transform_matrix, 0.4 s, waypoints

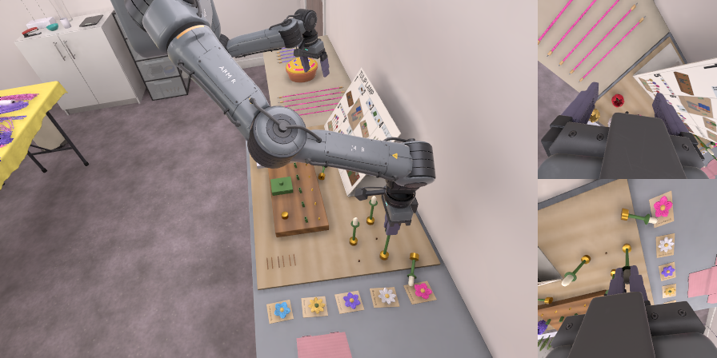R 487 -450 171, 0 -1 -100, -10 -99 1, 13. L 423 281 263, 17 1 -99, 61 -78 10, 94. Base. Camera 214 -925 928, -4 69 -72, 99 -8 -13
right matrix: 0.995 -0.100 -0.001 0.487 -0.100 -0.995 -0.007 -0.450 -0.001 0.007 -1.000 0.171; gripper: 0.013
left matrix: 0.770 0.614 0.170 0.423 0.622 -0.783 0.012 0.281 0.141 0.096 -0.985 0.263; gripper: 0.094
base: 0.000 0.000 0.000

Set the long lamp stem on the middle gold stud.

right matrix: 0.934 0.358 0.000 0.467 0.358 -0.934 -0.001 -0.415 -0.001 0.001 -1.000 0.211; gripper: 0.000
left matrix: 0.770 0.615 0.171 0.423 0.622 -0.783 0.012 0.281 0.141 0.097 -0.985 0.263
